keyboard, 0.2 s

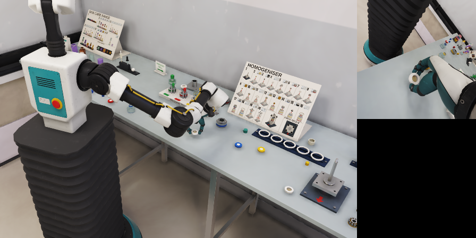R 100 971 1373, 1 100 0, -97 1 23, 30, tips 15 22 124, 24 67 126, 6 67 125, -10 40 63, -21 40 56. Base. Camera 1017, 1 55 84, 100 -2 0

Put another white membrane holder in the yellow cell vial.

> a11 r14 w37 e12 x15
